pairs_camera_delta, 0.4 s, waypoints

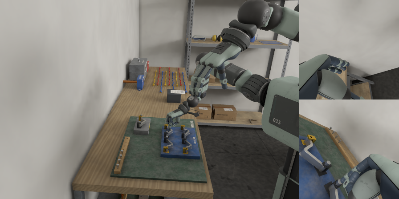R 115 161 1374, -29 94 17, -88 -20 -42, 0, tips 18 37 67, 15 39 104, 5 37 63, -8 34 56. L 150 -28 605, -1 93 37, 90 -15 40, 81, tips 13 10 103, 18 -89 104, 3 -89 105, -11 -90 102. Base. Camera 1613, 2 -93 -38

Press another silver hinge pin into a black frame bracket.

R: position x=+71 y=-11 z=-12 rotation rx=-0.3 ry=+0.1 rz=-0.2 thumb thumb_x=+0 thumb_y=+0 thumb_z=+0 index index_x=+0 index_y=+1 index_z=+0 middle middle_x=+0 middle_y=+0 middle_z=+0 ring ring_x=+0 ring_y=+0 ring_z=+0 | L: position x=+4 y=+0 z=-2 rotation rx=+0.1 ry=-0.1 rz=+0.2 | base forward=+0 left=+0 turn_left=+0.0
